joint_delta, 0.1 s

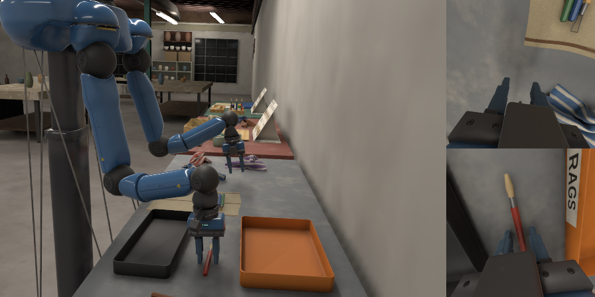R joints 29 8 100 2 -105 -116, 443 -409 818, 7 0 -100, 100 -4 7, 33. L joints 6 9 110 1 -109 -96, 504 259 882, 17 0 -99, -99 0 -17, 42. Torso joints 668. Base. Camera 517 -1359 1342, -4 97 -22, 100 5 4

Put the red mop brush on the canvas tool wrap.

R500499494500508500500 B500500500
